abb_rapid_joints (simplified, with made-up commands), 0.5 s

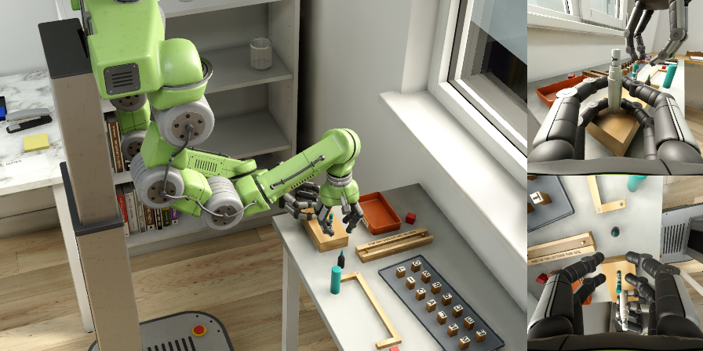R joints 0 -23 63 75 124 144 -48, 455 -196 108, 5 2 -100, -98 17 -5, 29, tips 18 -22 147, 18 22 147, -18 23 146, -18 -23 147. L joints -15 -17 8 81 123 -51 -13, 456 -69 67, 57 -82 0, -82 -57 0, 12, tips 19 14 145, 18 -14 146, -18 -14 146, -18 14 145. Torso joints 723. Base. Camera -183 -1490 1382, 25 75 -61, 95 -33 -1
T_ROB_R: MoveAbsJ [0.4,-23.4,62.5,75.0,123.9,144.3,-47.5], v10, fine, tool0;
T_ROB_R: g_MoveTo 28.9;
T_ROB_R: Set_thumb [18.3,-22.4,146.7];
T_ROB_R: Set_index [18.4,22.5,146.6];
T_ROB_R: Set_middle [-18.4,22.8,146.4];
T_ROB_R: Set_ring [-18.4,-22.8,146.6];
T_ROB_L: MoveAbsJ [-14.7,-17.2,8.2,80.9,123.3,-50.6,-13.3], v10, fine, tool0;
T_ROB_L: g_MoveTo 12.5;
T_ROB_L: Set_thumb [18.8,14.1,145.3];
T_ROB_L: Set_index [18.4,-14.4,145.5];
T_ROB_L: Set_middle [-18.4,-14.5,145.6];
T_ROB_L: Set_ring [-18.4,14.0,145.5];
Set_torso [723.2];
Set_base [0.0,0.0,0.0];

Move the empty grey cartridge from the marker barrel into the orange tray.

T_ROB_R: MoveAbsJ [-9.9,-21.0,57.9,89.8,121.3,149.2,-2.2], v200, fine, tool0;
T_ROB_R: g_MoveTo 20.0;
T_ROB_R: Set_thumb [18.4,-19.5,146.6];
T_ROB_R: Set_index [18.4,18.7,147.1];
T_ROB_R: Set_middle [-18.4,19.4,146.8];
T_ROB_R: Set_ring [-18.4,-19.4,147.0];
T_ROB_L: MoveAbsJ [-14.7,-17.8,9.7,80.0,123.4,-50.6,-13.5], v20, fine, tool0;
T_ROB_L: g_MoveTo 0.4;
T_ROB_L: Set_thumb [18.9,-14.9,129.2];
T_ROB_L: Set_index [19.4,26.6,118.5];
T_ROB_L: Set_middle [-19.4,27.4,118.6];
T_ROB_L: Set_ring [-19.4,-28.1,115.4];
